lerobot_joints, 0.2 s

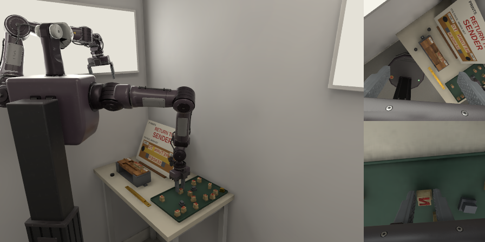R joints 48 91 -105 99 -33 -7 -130, 236 -496 32, 0 0 -100, 71 -71 0, 28. L joints 165 0 -131 88 -37 69 -164, 452 -43 612, 13 -9 -99, 9 -99 10, 110. Torso joints 869. Base. Camera -885 -577 738, 96 6 -28, 6 -100 -1
{"right_j1.pos": 48.3, "right_j2.pos": 90.6, "right_j3.pos": -105.2, "right_j4.pos": 99.1, "right_j5.pos": -33.2, "right_j6.pos": -7.4, "right_j7.pos": -130.4, "right_grip.pos": 26, "left_j1.pos": 165.2, "left_j2.pos": -0.5, "left_j3.pos": -131.4, "left_j4.pos": 87.8, "left_j5.pos": -37.2, "left_j6.pos": 68.6, "left_j7.pos": -163.9, "left_grip.pos": 100, "t1.pos": 869.4, "forward.pos": 0.0, "left.pos": 0.0, "turn_left.pos": 0.0}

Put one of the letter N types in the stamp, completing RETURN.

{"right_j1.pos": 48.1, "right_j2.pos": 90.4, "right_j3.pos": -105.3, "right_j4.pos": 99.0, "right_j5.pos": -33.0, "right_j6.pos": -7.7, "right_j7.pos": -130.6, "right_grip.pos": 13, "left_j1.pos": 165.2, "left_j2.pos": -0.4, "left_j3.pos": -131.4, "left_j4.pos": 87.8, "left_j5.pos": -37.3, "left_j6.pos": 68.6, "left_j7.pos": -163.9, "left_grip.pos": 100, "t1.pos": 869.4, "forward.pos": 0.0, "left.pos": 0.0, "turn_left.pos": 0.0}
